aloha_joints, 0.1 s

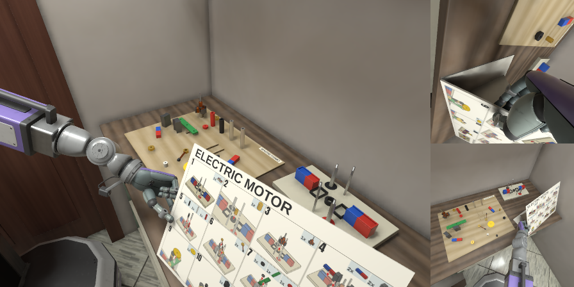R joints 25 70 33 -46 -16 -54, 619 -352 104, 25 -93 -26, 80 35 -49, 4, tips 15 40 121, 23 59 121, 6 59 123, -8 28 65, -17 31 57. Torso joints 696. Base. Camera 620 -763 584, 21 80 -57, 96 -28 -3
[0.438, 1.227, 0.033, -0.807, -0.272, -0.946, 0.04, 0.015, 0.040, 0.121, 0.023, 0.059, 0.121, 0.006, 0.059, 0.123, -0.008, 0.028, 0.065, -0.017, 0.031, 0.057, 0.696, 0.000, 0.000, 0.000]

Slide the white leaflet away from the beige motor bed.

[0.401, 1.270, 0.026, -0.714, -0.379, -0.932, 0.29, 0.015, 0.026, 0.122, 0.024, 0.073, 0.122, 0.006, 0.069, 0.123, -0.008, 0.028, 0.068, -0.017, 0.031, 0.062, 0.696, 0.000, 0.000, 0.000]
